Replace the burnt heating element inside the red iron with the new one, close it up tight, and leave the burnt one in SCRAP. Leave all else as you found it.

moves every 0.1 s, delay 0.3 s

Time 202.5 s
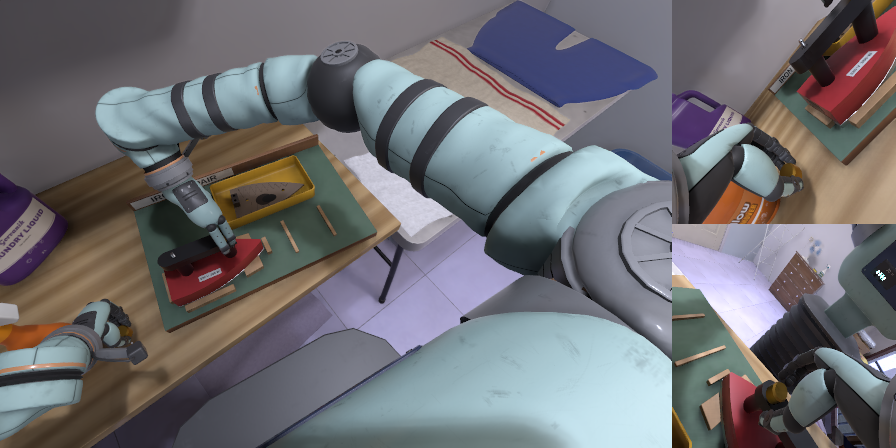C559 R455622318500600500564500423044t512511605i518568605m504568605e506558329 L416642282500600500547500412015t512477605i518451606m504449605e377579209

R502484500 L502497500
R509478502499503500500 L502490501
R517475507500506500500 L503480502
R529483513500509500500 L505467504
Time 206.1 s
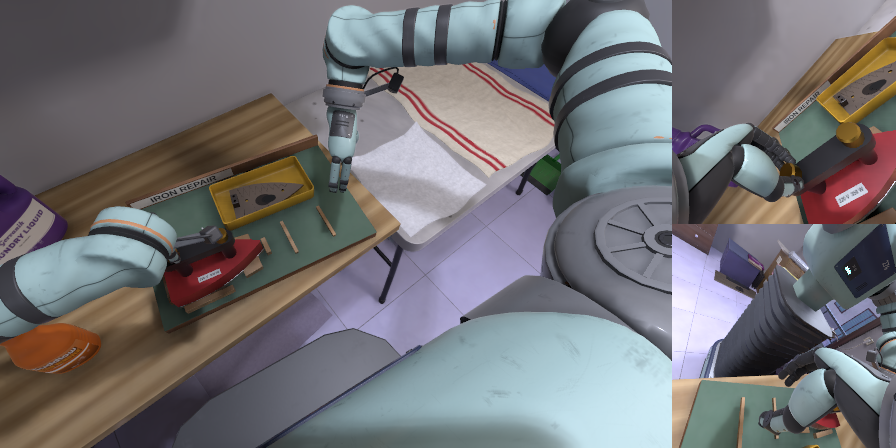C559 R507611343500600500483500402045t512511605i518568605m504568605e572547339 L437621309500600500562500421015t513477605i518451606m504449605e389578249

L500500499500516500500
L500500498500530499500
L500500498500542499500
L500500498500545500500
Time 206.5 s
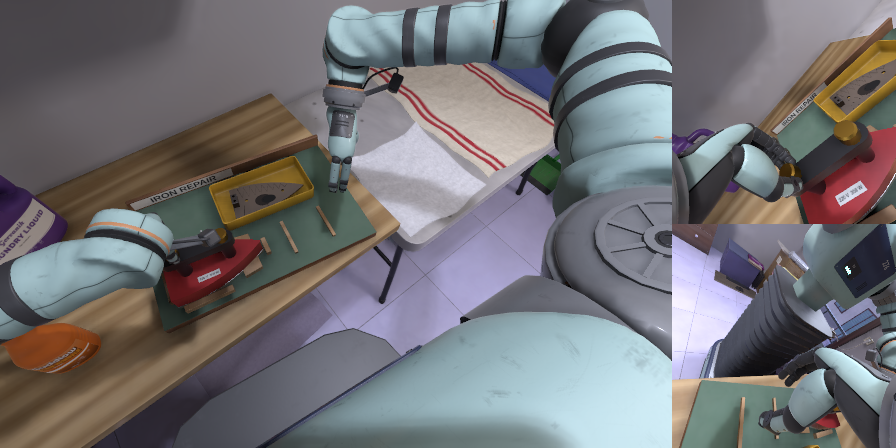C559 R506611343500600500483500402045t512511605i518568605m504568605e571547339 L437621309500600500556500417015t512477605i518451606m504449605e388578248

L500500498500542500500
L500500498500535500500
L500500498501530500500
L500500498501527499500
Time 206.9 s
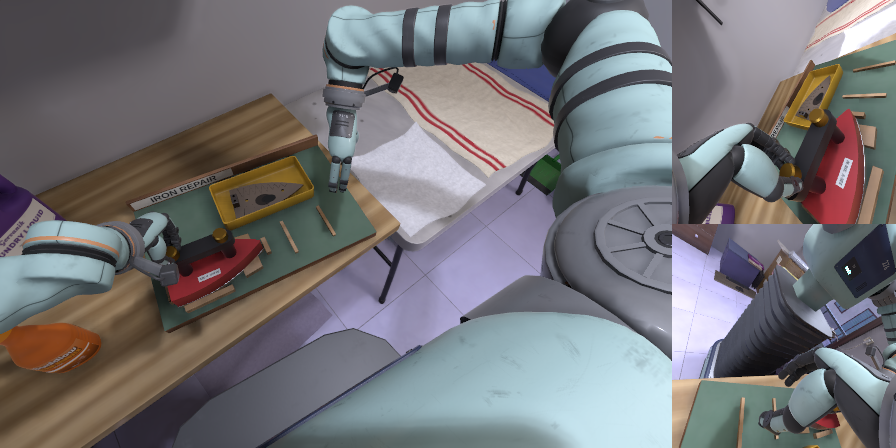C559 R507611343500600500483500402045t512511605i518568605m504568605e572547339 L437621309500600499499499400015t512477605i518451606m504449605e381573239

L499500498500525499500t503482494i499510496
L499500498500525500500
L499500499500525500500
L500499499500524500500
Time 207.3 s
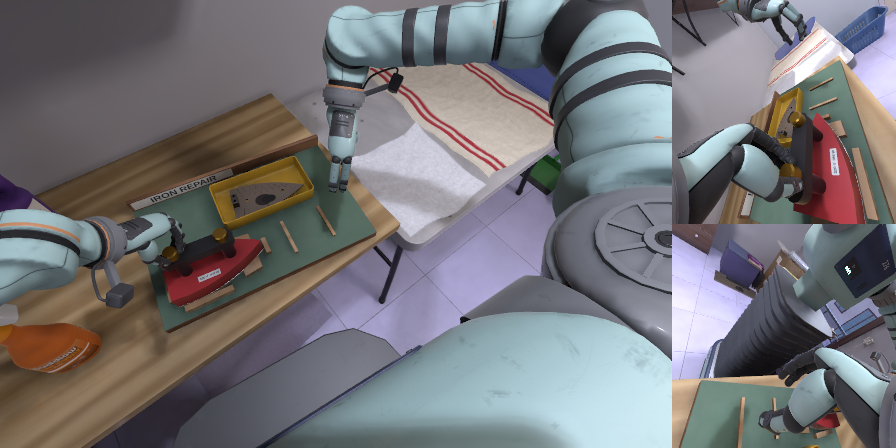C559 R507611343500600500483500402045t512511605i518568605m504568605e572547339 L437621309500600500456500410015t512477605i518451606m504448605e377567235

L500500499500524500500
L500500499500525500500
L500499498500526500500
L499500498500529500500
